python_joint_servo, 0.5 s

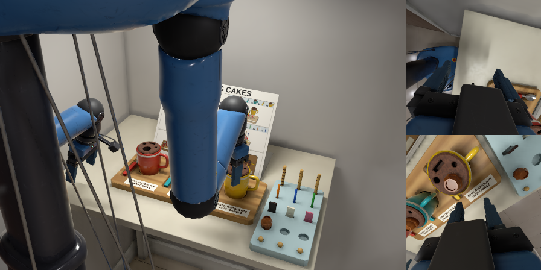R joints -16 0 106 0 -104 33, 422 -117 131, 2 0 -100, -29 -96 -1, 45. L joints 6 -33 124 -16 -94 97, 216 293 102, -7 27 -96, 97 24 0, 94. Torso joints 845. Base. Camera -432 -582 843, 72 47 -51, 56 -83 3
right.servo_j([-0.286, -0.005, 1.842, -0.005, -1.818, 0.578])
right.gripper.move(0.045)
left.servo_j([0.113, -0.574, 2.173, -0.283, -1.636, 1.692])
left.gripper.move(0.094)
torso.move(0.845)
base.move(0.000, 0.000, 0.000)

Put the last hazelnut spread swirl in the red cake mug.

right.servo_j([0.045, -0.076, 1.785, -0.001, -1.705, 0.053])
